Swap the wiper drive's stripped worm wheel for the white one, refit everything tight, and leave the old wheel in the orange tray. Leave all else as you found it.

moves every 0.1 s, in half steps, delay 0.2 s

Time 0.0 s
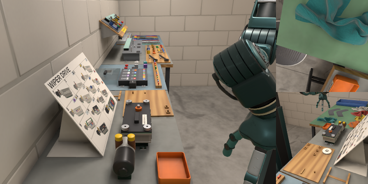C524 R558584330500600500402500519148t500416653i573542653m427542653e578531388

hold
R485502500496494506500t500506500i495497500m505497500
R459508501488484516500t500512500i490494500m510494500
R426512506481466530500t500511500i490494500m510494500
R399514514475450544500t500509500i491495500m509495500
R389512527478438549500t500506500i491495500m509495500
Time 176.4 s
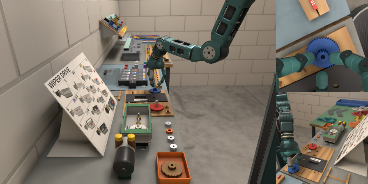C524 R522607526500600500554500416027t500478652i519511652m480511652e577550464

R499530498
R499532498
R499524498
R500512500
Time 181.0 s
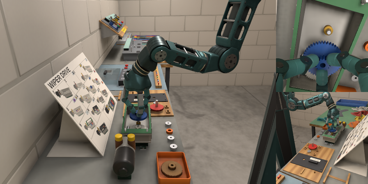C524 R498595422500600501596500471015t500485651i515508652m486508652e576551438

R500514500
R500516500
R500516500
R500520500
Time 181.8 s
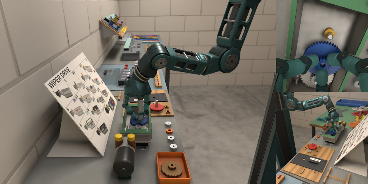C524 R498601422500600500596500471015t500485651i515508652m486508652e577551439

R500500500i487494494m514492492
Rt500506497i490496495m511494494
Rt500502499i497498498m504498498
Rt500499500i501500500m499500500
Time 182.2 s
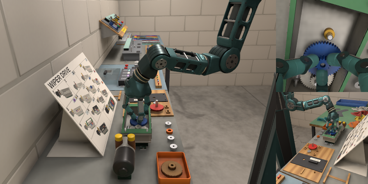C524 R498601422500600500596500471015t500485651i515508652m486508652e577551439

Rt500499500m499501500
Rt500498500i501501500m498501500
Rt500498500i502501500m498501500
Rt500494500i505503500m494503500
Rt500494500i505503500m494504500
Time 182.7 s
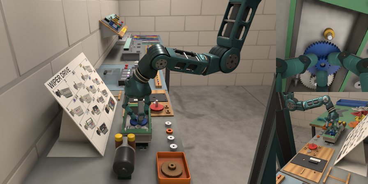C524 R498601422500600500596500471019t500483652i516510652m484509652e577551439

Ri503502500
Rm496502500
R500496500t500499501m499500501
R501474502
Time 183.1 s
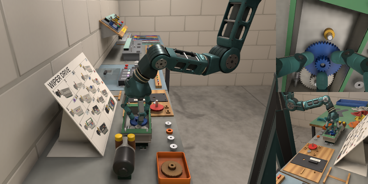C524 R498601422500600500596500471031t500477652i521512652m479512652e577551439

R503454512500502500500m501499500
R518456547500506500500i500500501
R536470582499508498500
R546484604499510498500
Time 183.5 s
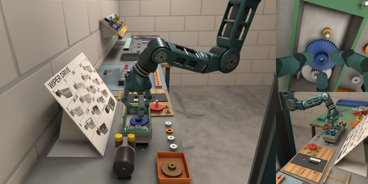C524 R499595424499600500595501470032t500476653i521512652m478513653e577551439

R547494612500512500500
R547500612500512500500
R547502611502510499500
R545508607502510499500
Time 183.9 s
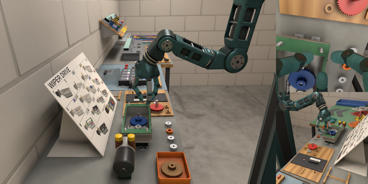C524 R510592449500600499592500461032t500476653i521512653m479512652e590553445

R540516596502510499500
R528530564502508499500
R514540531
R504528509
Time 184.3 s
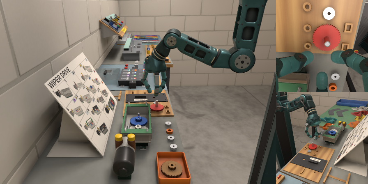C524 R519595469500600499589499455032t500476653i521512653m479512652e596554445

hold
hold
hold
R500528500
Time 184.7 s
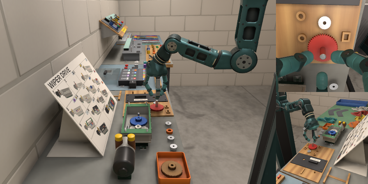C524 R519599470501600500589499454032t500476653i521512653m479512652e597553445

R502554499
R502558499
R499546498
R500526500
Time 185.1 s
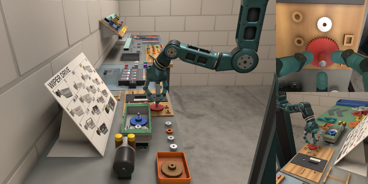C524 R520606470501600500589499454032t500476653i521512653m479512652e598553444

R500508500
hold
hold
Rt500506500i495497500m504498500
hold
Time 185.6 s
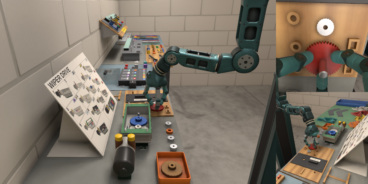C524 R519611470501600500589499454032t500476653i521512653m479512652e598553444

Rt500506500i495497500m504498500
Rt500506500i495497500m504497500
Rt500506500i495497500m504498500
Rt500506500i495497500m504497500
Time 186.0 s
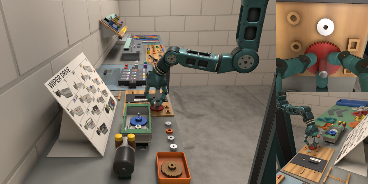C524 R519611470501600500589500454019t500484653i515509653m483510653e598553444

Rt500506500i494497500m505497500
Rt500506500i494497499
Rt500501499i499499499
Rt500506496i492495495m507496496
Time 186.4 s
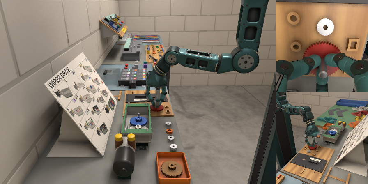C524 R519611470501600500589500454009t500489653i511507654m487507653e598553444

Rt500511494i486492491m513493492
Rt500512493i484491490m514492491
R500486500t500510495i487492492m511494493
R500460500
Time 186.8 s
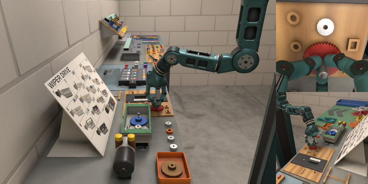C524 R519611470501600500589500454006t500491652i510506653m488507652e598553444

R499428498t500509496
R495398493
R483398471t500509495i486492492m512493493
R464426437500500500500t500511494i485491491m514492492
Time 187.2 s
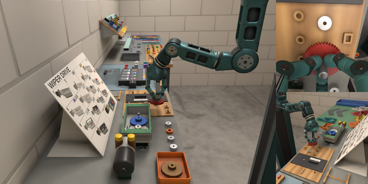C524 R519600470500600500589500454006t500491652i510506653m488507652e598553444

R448458407t500512493i483490489m515491491
R440482393i482490489m516491490
R438498390t500512493
R439504391
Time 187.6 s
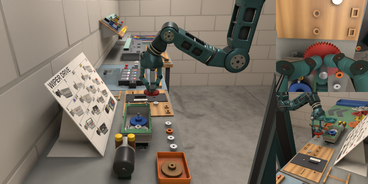C524 R509586452500600501589500454006t500491652i510506653m488507652e586553445

R452514412498502501500
R472532447
R488534479
R498518496
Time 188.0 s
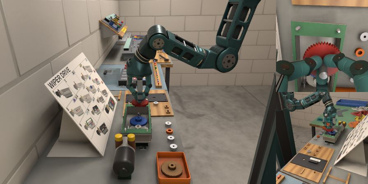C524 R499590433500600500589500454006t500491652i510506653m488507652e576551441

hold
Rt500508496i487493493m512494494
Ri487493493m512494494
R500504500m512494494
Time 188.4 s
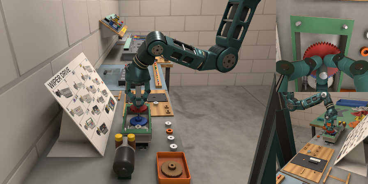C524 R498592433500600500589500454006t500491652i510506653m488507652e576551441

R499510503m512494494
R499514503
R499514503
R500518500
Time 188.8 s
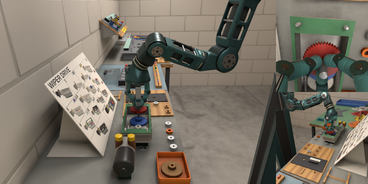C524 R498593433500600500589500454006t500491652i510506653m488507652e576551441

R501524497
R501520497
R502510499
hold
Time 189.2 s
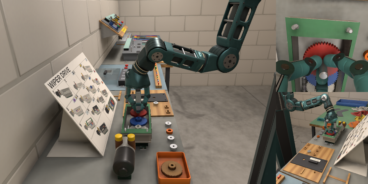C524 R498598433500600500589500454006t500491652i510506653m488507652e577552441

hold
hold
Rt500504498i493496497m506497497
Rt500499500i499500500m501500500
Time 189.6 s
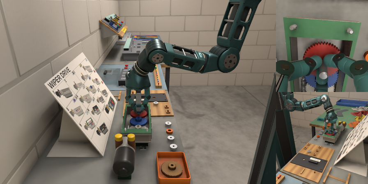C524 R499598433500600500589500454006t500491652i510506653m488507652e577552441

Ri501500500m499500500
Rt500499500i501501500m499501500
Rt500498500i502501500m498501500
Rt500497500i502501500m498501500
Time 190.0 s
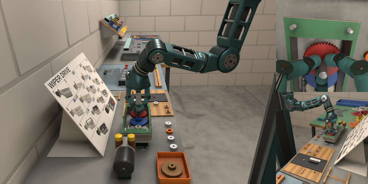C524 R499598433500600500589500454009t500489653i511507653m487508653e577552441

Rt500490500i508505499m493504500
Rt500486500i514508499m489507500
Rt500487500i515509499m489506500
Rt500492500i508505500m494503500
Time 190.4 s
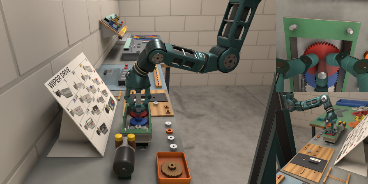C524 R499599433500600500589500454021t500482653i516509653m483510653e577552441

Ri502501500
hold
R498484501
R498458501
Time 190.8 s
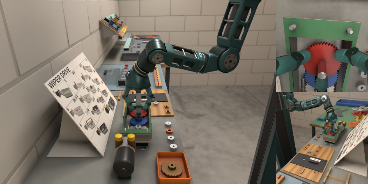C524 R499599433500600500589500454041t500472653i526515652m475515653e577552441

R501444522500510500500
R505448561500526500500
R510466596499542498500
R511486620499554498500
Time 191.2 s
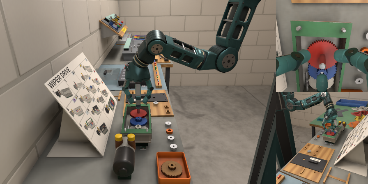C524 R499590436499600500586500449041t500471653i525515652m475515653e576551441

R511498629502558499500
R510500631502558499500
R512500630502558499500
R512500630502560499500
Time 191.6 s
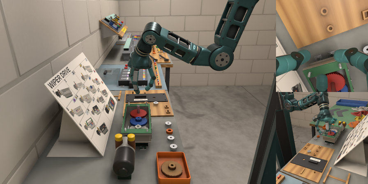C524 R501587462500600499560500420041t500471653i525515652m475515653e575551445

R511508629502560499500
R509522625502556499500
R507548600502544499500
R504578559502526499500
